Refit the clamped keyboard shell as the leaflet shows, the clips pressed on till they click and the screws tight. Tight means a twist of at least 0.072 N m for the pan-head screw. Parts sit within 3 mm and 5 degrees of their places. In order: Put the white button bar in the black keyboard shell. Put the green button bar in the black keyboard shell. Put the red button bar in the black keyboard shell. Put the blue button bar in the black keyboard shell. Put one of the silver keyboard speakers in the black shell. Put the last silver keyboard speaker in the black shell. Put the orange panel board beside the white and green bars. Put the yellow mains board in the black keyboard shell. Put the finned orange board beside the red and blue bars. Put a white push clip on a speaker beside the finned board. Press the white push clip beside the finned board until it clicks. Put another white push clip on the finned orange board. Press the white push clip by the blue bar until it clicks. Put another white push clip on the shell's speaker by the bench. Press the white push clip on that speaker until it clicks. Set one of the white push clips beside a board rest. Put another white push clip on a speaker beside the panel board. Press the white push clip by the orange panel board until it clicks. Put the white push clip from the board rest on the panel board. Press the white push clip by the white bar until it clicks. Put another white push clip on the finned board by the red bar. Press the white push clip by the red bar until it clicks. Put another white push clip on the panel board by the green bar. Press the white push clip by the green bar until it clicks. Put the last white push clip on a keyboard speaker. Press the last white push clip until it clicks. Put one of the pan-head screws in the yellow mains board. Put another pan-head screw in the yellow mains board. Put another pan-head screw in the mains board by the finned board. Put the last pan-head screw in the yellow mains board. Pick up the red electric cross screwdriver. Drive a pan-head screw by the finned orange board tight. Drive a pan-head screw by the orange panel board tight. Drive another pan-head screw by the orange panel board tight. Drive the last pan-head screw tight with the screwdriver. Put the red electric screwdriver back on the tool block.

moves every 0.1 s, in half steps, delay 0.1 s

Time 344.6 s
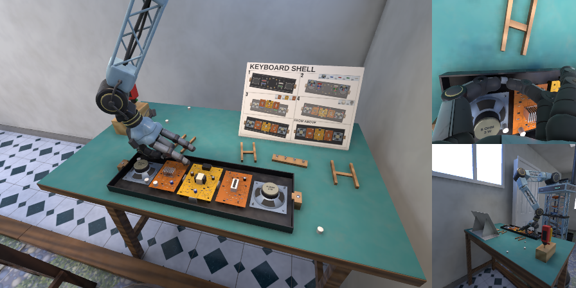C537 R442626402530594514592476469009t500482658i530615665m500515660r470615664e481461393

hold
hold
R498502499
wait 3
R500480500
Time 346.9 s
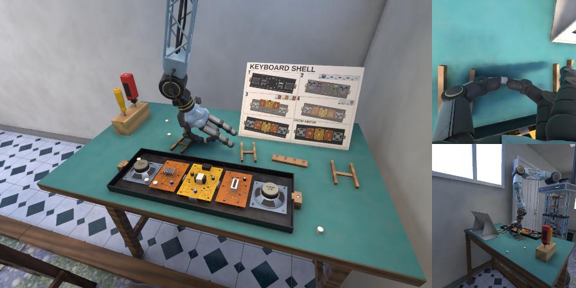C537 R481628426530595514592476469009t500482658i530615665m500515660r470615664e486453389

hold
hold
R500502500
R500506500
R500508500
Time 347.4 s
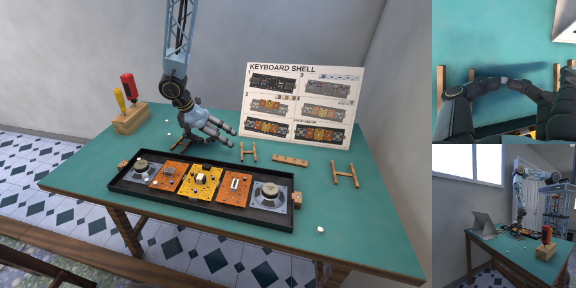C537 R481628426530594514592476469009t500482658i530615665m500515660r470615664e486453389

R498506499t500501500r500499501
Rm500499500r500499500
Rt500499500m500501500r500500499
Rr500501499
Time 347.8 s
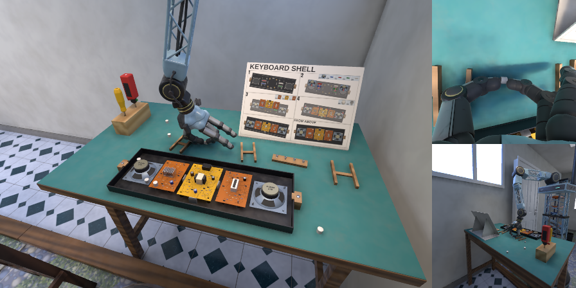C537 R481629426530594514592476469009t500482658i530615665m500515660r470614665e486454389

Rt500498500m500502500
Rt500498500
Rt500497500m500503500
Rt500497500m500502500
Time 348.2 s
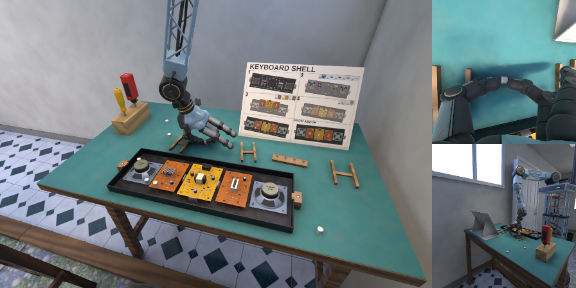C537 R481629426530594514592476469013t500480658i530615665m500516660r470616664e486454389

Rt500497500
hold
R500498500t500498500
R500484500499500502500
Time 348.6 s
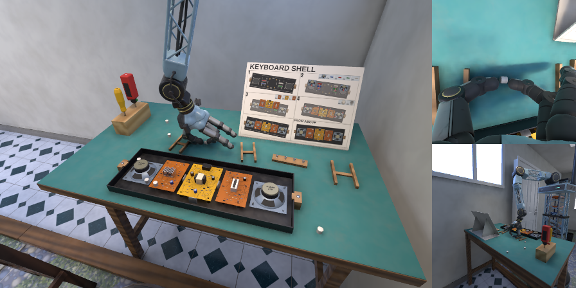C537 R481629426530594514592476469017t500478658i530615665m500518660r470616664e486454389

R502468501496500505500t500501500i500503498m500501500r500502499
R503468500493500515500i500506495r500505496
R503478500488502524500i500507494r500506495e464448525
R504488498489502522500i500506495r500506495
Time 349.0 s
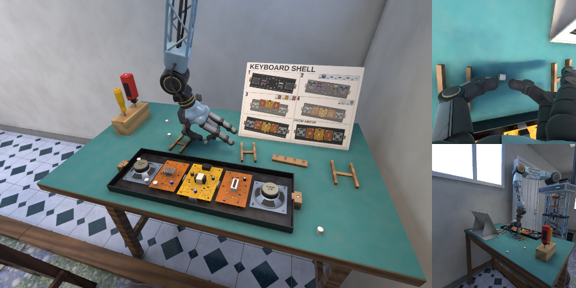C537 R481623425522597510593482469017t500478657i530619662m500519660r470619662e483445391

R501490506493502518500e463472526
R503490503494502513500i500502498r500503498e483482512
R506492502493502512500e509494492
R501494498494500513500i500501499e532502474
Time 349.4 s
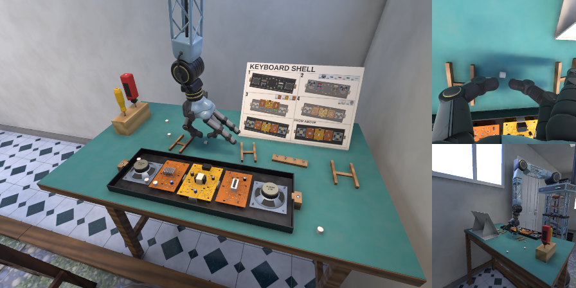C537 R481621426511599505595491469017t500478657i530624658m500519660r470625657e480441393

R500492500494502513500
R500490500494502513500
R501492498497500510500e550514456
hold
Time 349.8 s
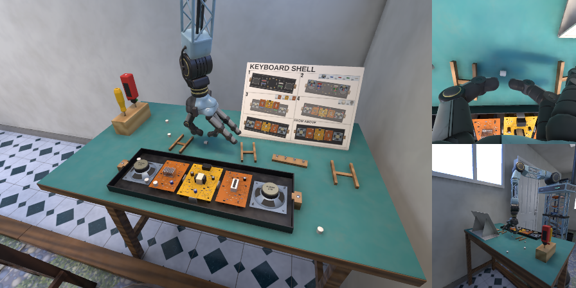C537 R481620426501600500595499468017t500478657i530625657m500519660r470625657e491443383

hold
hold
R505496494500494500500t500498500m500502500
R508492491500486500500t500497500m500504500
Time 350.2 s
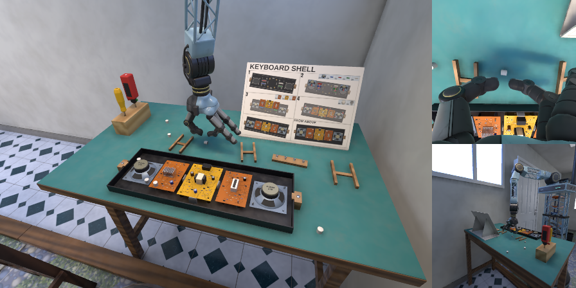C537 R481619426500600500595500469017t500478657i530625657m500519660r470625657e492443382

R506492492500478500500
R505494494500470500500m500502500
R502494494500466500500
R501494496500464500500
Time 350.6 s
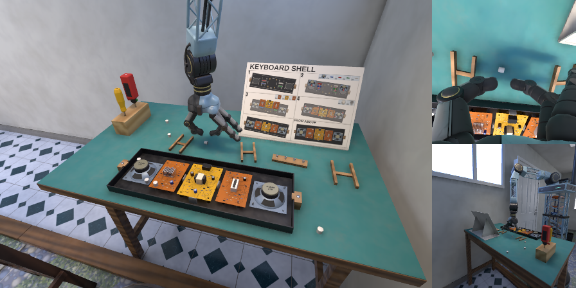C537 R483618424500600500599500487023t500476657i530625657m500522660r470625657e495442379

R500494497500464500500
R501494498500464500500
R501494498500464500500
R501494498500464500500
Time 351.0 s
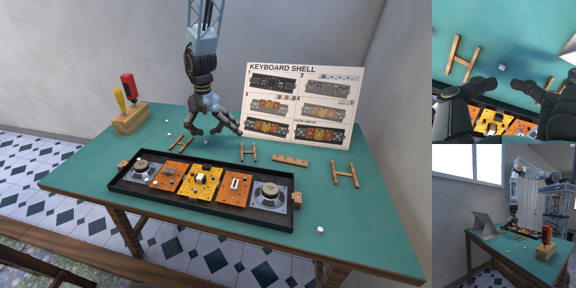C537 R483616424500600501599500515023t500476657i530625657m500522660r470625657e498442376

R499494502500464500500
R497492503499464502500
R497494503497464500500
R497496503500466500500
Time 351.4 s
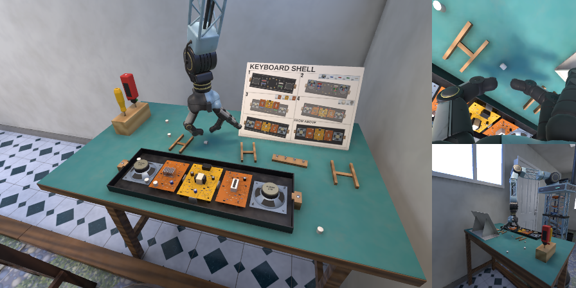C537 R483615424500600500591500542023t500476657i530625657m500522660r470625657e500443373

R496498505500466500500e500500500
R496498505500464500500
R496500505500464500500
R495502503500464500500
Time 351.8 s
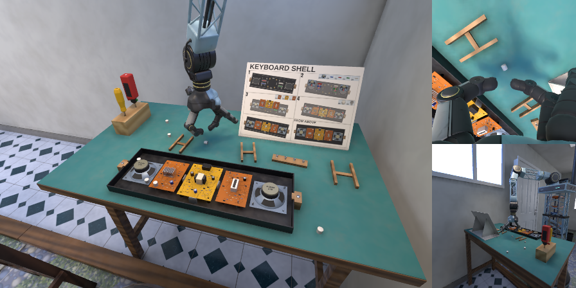C537 R482614425500600500576500565023t500476657i530625657m500522660r470625657e501444373

R496504505500464500500
R496504505500464500500
R496506502500466500500
R497508500500470500500
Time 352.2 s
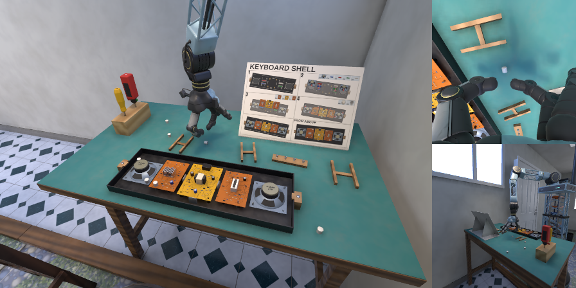C537 R481615426500600500555500583023t500476657i530625657m500522660r470625657e502446372

R499514502500478500500
R499518502500486500500
hold
R500504500
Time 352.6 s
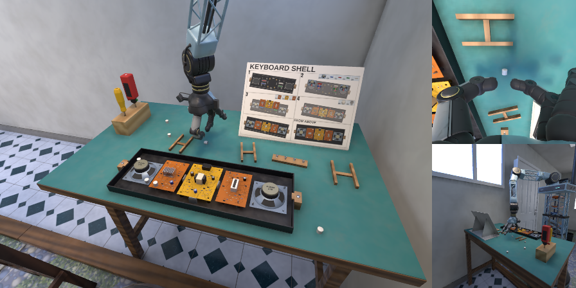C537 R481618426500600500542500591023t500476657i530625657m500522660r470625657e502449372

hold
R500500500500500500500
hold
R500500500500500497500t500502501m500498500
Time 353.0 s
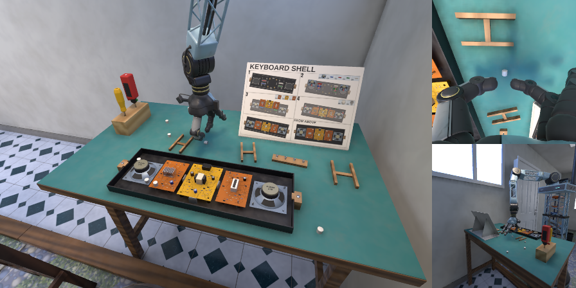C537 R481619426500600500542500591023t500476657i530625657m500522660r470625657e502449372

R500508500499500486500t500501500m500499499
R497514500498502475500t500502500i500496504m500498499r500498502
R495516503496502468500t500502500i500500501m500498500r500500499
R496514502495502462500t500501500i500498501m500498500r500499501
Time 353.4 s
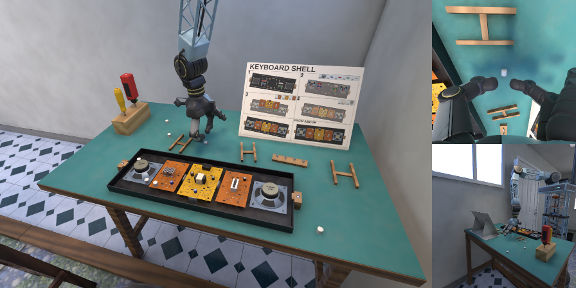C537 R481621426515599498543495590020t500477658i530624658m500521659r470623658e491447384

R497514500496502461500i500498502r500498502
R496514502496502461500i500502498m500499500r500503497
R495516503495500462500i500504496m500499500r500502498
R496520502495500465500t500501500i500501499m500498500r500499500
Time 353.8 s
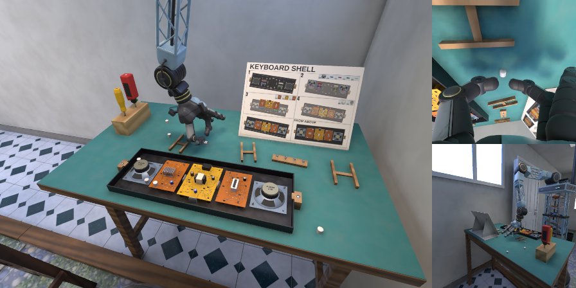C537 R481624426542591495541486590018t500478658i530621660m500519659r470622660e474452398

R499524502498500477500i500503497m500499500r500503497
R500526500500500490500i500503497m500500501r500505496
R501516498i500505496
R501506498i500503497
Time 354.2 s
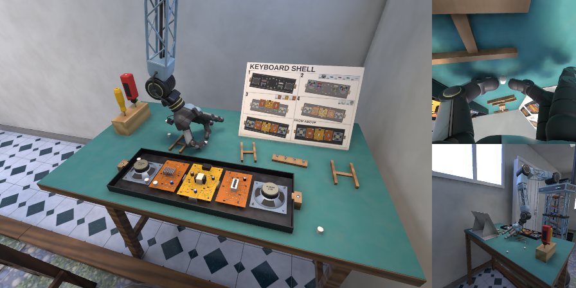C537 R481629426551586494540482590017t500479658i530620662m500519660r470623659e467459403

Ri500505496
Rt500502500i500504496m500498500
Rt500505500m500495500
Rm500495500
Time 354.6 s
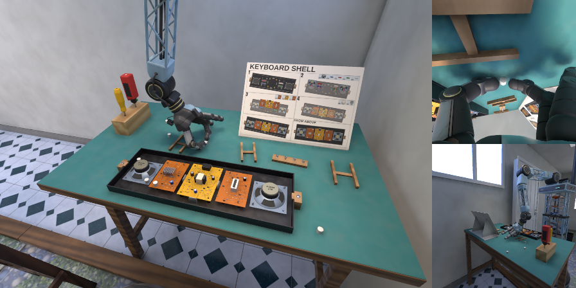C537 R481629427551586495540482590013t500480658i530621661m500517660r470625657e467459403

Rt500504500m500495500
Rt500504500m500495500
Rt500500501m500498499
Rt500500499i500503497m500498498r500498502
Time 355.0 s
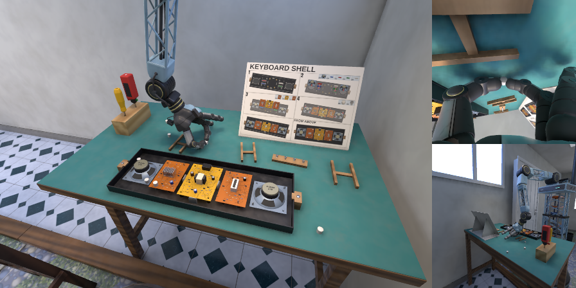C537 R481629427551586495540482590006t500483658i530620661m500513661r470625657e467459403

Ri500501499r500496504
Rt500502499i500500499m500497499r500495504
Ri500501500r500496504
Ri500501499r500496503
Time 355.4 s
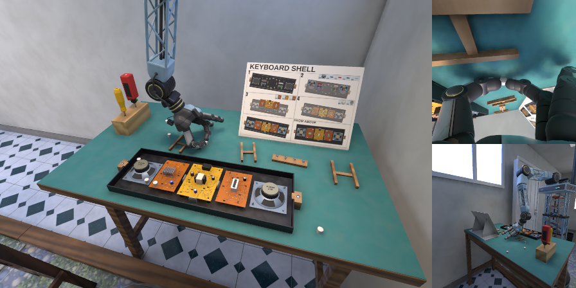C537 R481629427551586495540482590006t500483658i530617664m500513660r470620661e467459403

Rr500495504
Ri500499501r500496503
Ri500497502r500496503
R500498500
